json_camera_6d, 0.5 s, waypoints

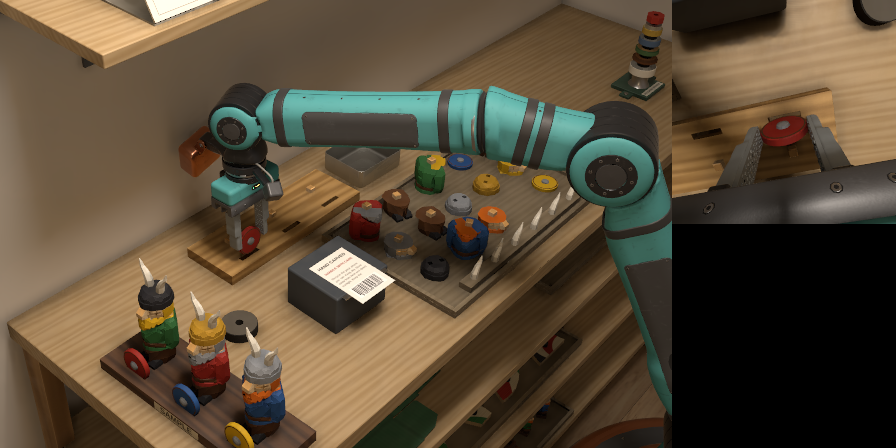R -146 16 1576, -1 81 59, -65 44 -61, 49. Base. Camera 1043, 3 -79 -61
{"arm": {"position": [-0.146, 0.016, 1.576], "rotation": [0.756, 0.391, -0.525, -0.655, 0.445, -0.611], "gripper": 0.049}, "base": [0.000, 0.000, 0.000]}

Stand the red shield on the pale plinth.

{"arm": {"position": [-0.145, 0.023, 1.582], "rotation": [0.751, 0.411, -0.517, -0.660, 0.441, -0.609], "gripper": 0.048}, "base": [0.000, 0.000, 0.000]}
